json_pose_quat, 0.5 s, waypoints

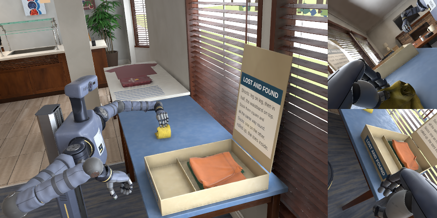R 274 -382 178, 0 0 -100, 61 79 0, 26, tips 15 26 124, 21 67 125, 4 68 125, -12 67 122, -28 70 109. L 439 453 75, 13 -68 -73, -13 71 -69, 0, tips 15 -36 125, 22 -52 126, 3 -50 127, -12 -47 122, -27 -49 109. Base. Camera 525 -1356 938, -3 93 -38, 100 0 -9
{"right": {"position": [0.274, -0.382, 0.178], "rotation": [0.002, 0.322, 0.947, 0.000], "gripper": 0.026, "thumb": [0.015, 0.026, 0.124], "index": [0.021, 0.067, 0.125], "middle": [0.004, 0.068, 0.125], "ring": [-0.012, 0.067, 0.122], "little": [-0.028, 0.070, 0.109]}, "left": {"position": [0.439, 0.453, 0.075], "rotation": [0.036, -0.083, 0.925, -0.369], "gripper": 0.000, "thumb": [0.015, -0.036, 0.125], "index": [0.022, -0.052, 0.126], "middle": [0.003, -0.050, 0.127], "ring": [-0.012, -0.047, 0.122], "little": [-0.027, -0.049, 0.109]}, "base": [0.000, 0.000, 0.000]}

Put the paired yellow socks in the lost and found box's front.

{"right": {"ring": [-0.012, 0.068, 0.122]}, "left": {"position": [0.433, 0.479, 0.054], "rotation": [0.042, -0.085, 0.893, -0.440], "thumb": [0.021, -0.079, 0.101], "index": [0.018, -0.025, 0.113], "middle": [0.005, -0.036, 0.119], "ring": [-0.012, -0.048, 0.122], "little": [-0.027, -0.050, 0.109]}}
